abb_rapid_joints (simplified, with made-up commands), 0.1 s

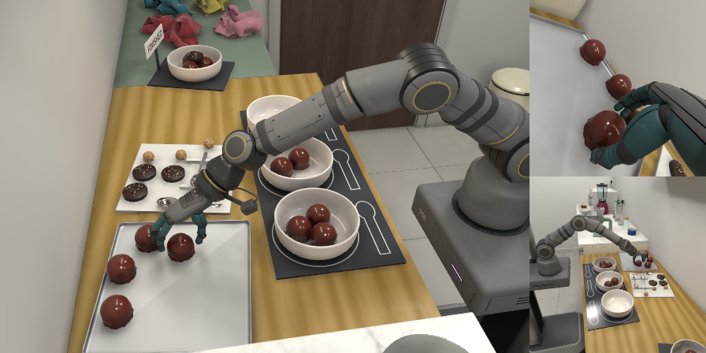R joints -2 47 -11 76 63 21 -68, 681 -6 34, 17 4 -99, 96 20 17, 58, tips 13 5 104, 17 75 105, 3 75 105. Torso joints 488. Base. Camera 625 615 697, -13 -76 -64, -99 16 0
MoveAbsJ [-2.0,47.4,-11.3,76.4,63.3,20.7,-67.7], v10, fine, tool0;
g_MoveTo 58.0;
Set_thumb [12.7,4.5,104.3];
Set_index [17.3,75.3,105.4];
Set_middle [3.0,75.1,105.5];
Set_torso [488.0];
Set_base [0.0,0.0,0.0];

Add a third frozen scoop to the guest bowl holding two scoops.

MoveAbsJ [-1.4,48.3,-10.3,76.1,64.1,19.9,-68.9], v50, fine, tool0;
g_MoveTo 48.4;
Set_thumb [12.7,10.1,104.3];
Set_index [17.3,71.6,105.4];
Set_middle [3.0,70.5,105.5];
Set_base [-0.1,0.0,0.0];
